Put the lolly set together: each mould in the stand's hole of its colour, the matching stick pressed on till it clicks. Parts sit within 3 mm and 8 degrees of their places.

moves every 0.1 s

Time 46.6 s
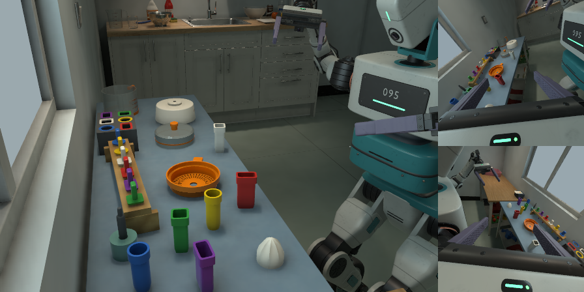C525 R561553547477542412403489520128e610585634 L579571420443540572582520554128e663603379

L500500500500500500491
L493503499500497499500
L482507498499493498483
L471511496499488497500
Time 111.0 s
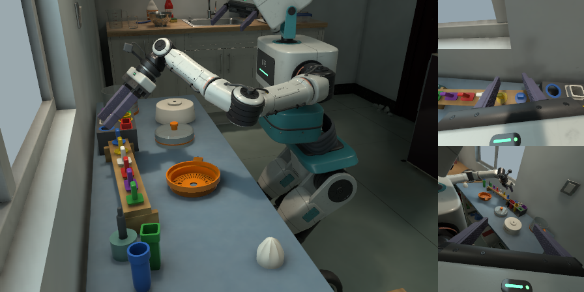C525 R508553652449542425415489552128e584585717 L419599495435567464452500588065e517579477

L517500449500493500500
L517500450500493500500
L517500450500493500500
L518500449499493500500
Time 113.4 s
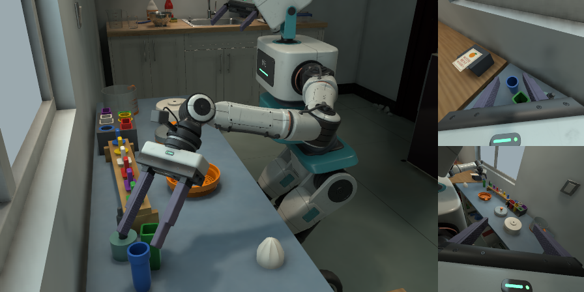C525 R508553652449542425415489552128e584585717 L464608382463565434413500549065e558582452

hold
hold
L498507498
L497514496500500500460
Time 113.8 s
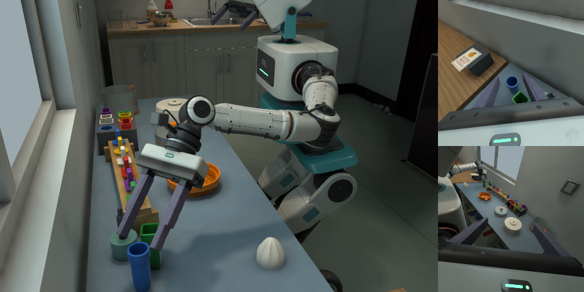C525 R508553652449542425415489552128e584585717 L464610381463565434413500549065e558582452

L497516495500500500460
L497513496500500500460
L498508498500500500460
L500503499500500500460
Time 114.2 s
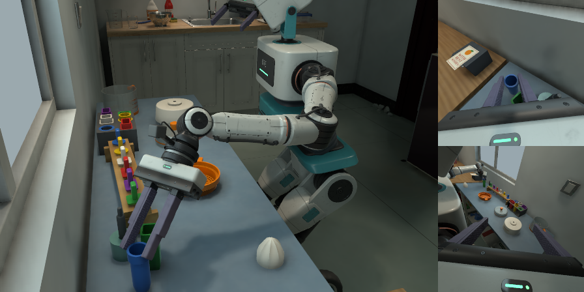C525 R508553652449542425415489552128e584585717 L463614380463565434413500549039e557584452

hold
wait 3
L500489499
L500474499
L500457501
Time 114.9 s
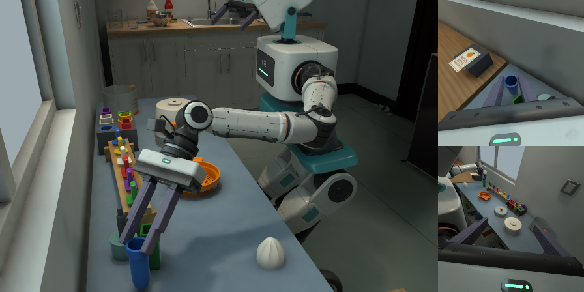C525 R508553652449542425415489552128e584585717 L463609380463566434413500549039e555582452

L500450502
L496449507499502500500
L492452515499505500500
L486461528500508500500
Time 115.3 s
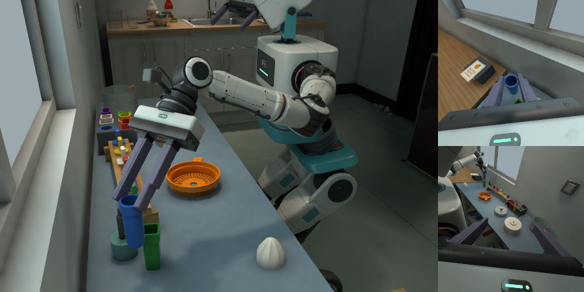C525 R508553652449542425415489552128e584585717 L461587383461565435415500552039e550575454

L480472539500512500500
L477484545499514500500
L476494548500515500500
L475500549501516500500
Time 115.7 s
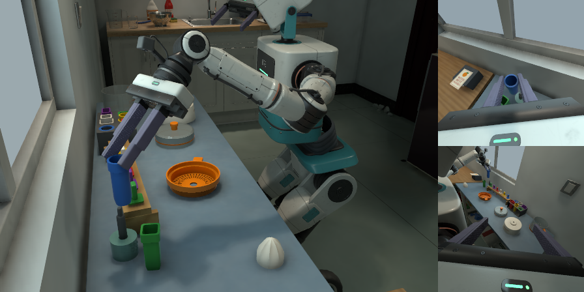C525 R508553652449542425415489552128e584585717 L452579403449565444427501568039e549574455

L475501550501516500500
L475500550500516500500e498499501
L475500551500516500500e496499502
L476500551501516500500
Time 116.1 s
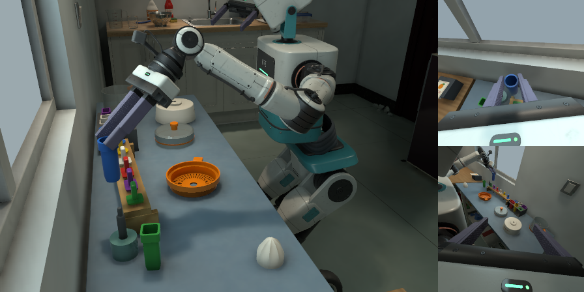C525 R508553652449542425415489552128e584585717 L441579425437565458445501584039e548574455

L477500551501516500500
L478500552500516501500
L480500553500517500500
L481500552500517500500
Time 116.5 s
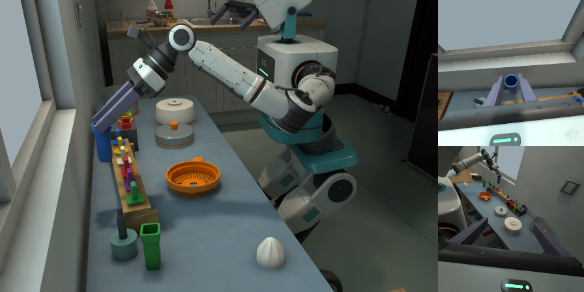C525 R508553652449542425415489552128e584585717 L431579448428565475468501595039e543575457

L481500553500517500500
L482500554500518500500
L484500554501518500500
L485500554501518500500
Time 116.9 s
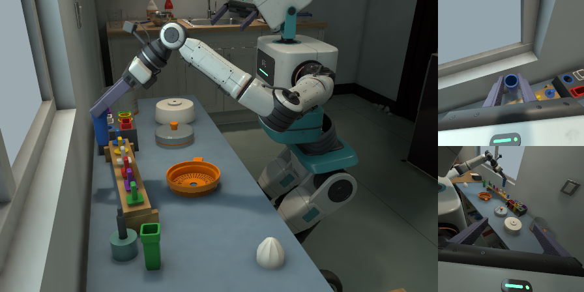C525 R508553652449542425415489552128e584585717 L423579472424565495494500600039e536576461

L485500554500518500500
L486500554500518501500
L487500554500518501500
L487500554500518500500
